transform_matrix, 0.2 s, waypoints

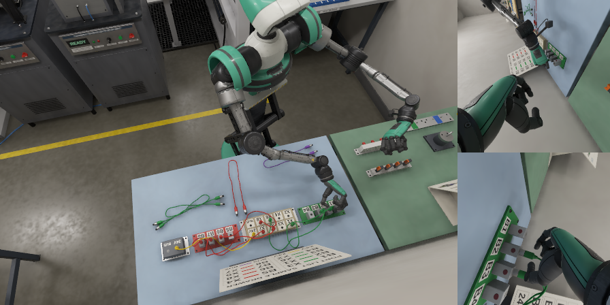R 652 -132 927, 52 -71 -48, 81 58 2, 19, tips 16 22 107, 17 68 109, 6 44 68, -10 42 59, -21 40 54. L 659 176 1090, 79 -34 -51, 40 92 1, 15, tips 17 -26 106, 17 -68 108, 6 -43 74, -10 -40 66, -21 -39 59. Base. Camera 610 -649 2021, -38 27 -88, 62 78 -3
right matrix: -0.266 0.814 0.516 0.652 0.397 0.580 -0.711 -0.132 -0.878 0.016 -0.478 0.927; gripper: 0.019; thumb: 0.016 0.022 0.107; index: 0.017 0.068 0.109; middle: 0.006 0.044 0.068; ring: -0.010 0.042 0.059; little: -0.021 0.040 0.054
left matrix: -0.459 0.403 0.792 0.659 0.216 0.915 -0.341 0.176 -0.862 0.014 -0.507 1.090; gripper: 0.015; thumb: 0.017 -0.026 0.106; index: 0.017 -0.068 0.108; middle: 0.006 -0.043 0.074; ring: -0.010 -0.040 0.066; little: -0.021 -0.039 0.059
base: 0.000 0.000 0.000

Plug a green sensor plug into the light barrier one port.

right matrix: -0.296 0.815 0.499 0.643 0.435 0.580 -0.689 -0.121 -0.850 0.013 -0.526 0.959; gripper: 0.017; thumb: 0.017 0.025 0.106; index: 0.017 0.068 0.108; middle: 0.006 0.044 0.073; ring: -0.010 0.041 0.063; little: -0.022 0.040 0.057
left matrix: -0.459 0.403 0.792 0.659 0.216 0.915 -0.341 0.176 -0.862 0.015 -0.507 1.090; thumb: 0.017 -0.025 0.106; ring: -0.010 -0.041 0.065
